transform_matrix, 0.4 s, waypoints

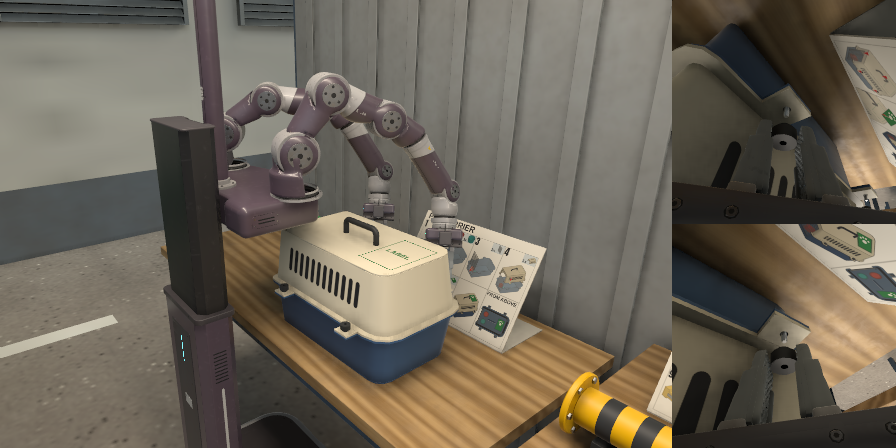R 391 -396 187, -25 -26 -93, 72 -69 0, 24. L 389 -134 194, -27 -27 -92, 72 -69 0, 24. Base. Camera -601 -1227 780, 57 75 -33, 80 -61 0
right matrix: 0.642 0.723 -0.255 0.391 0.674 -0.690 -0.264 -0.396 -0.367 -0.002 -0.930 0.187; gripper: 0.024
left matrix: 0.641 0.719 -0.266 0.389 0.665 -0.695 -0.273 -0.134 -0.382 -0.002 -0.924 0.194; gripper: 0.024
base: 0.000 0.000 0.000

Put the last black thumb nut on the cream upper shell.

right matrix: 0.642 0.723 -0.255 0.393 0.674 -0.691 -0.263 -0.397 -0.366 -0.002 -0.930 0.185; gripper: 0.016
left matrix: 0.642 0.719 -0.266 0.390 0.665 -0.695 -0.273 -0.134 -0.381 -0.001 -0.925 0.192; gripper: 0.014
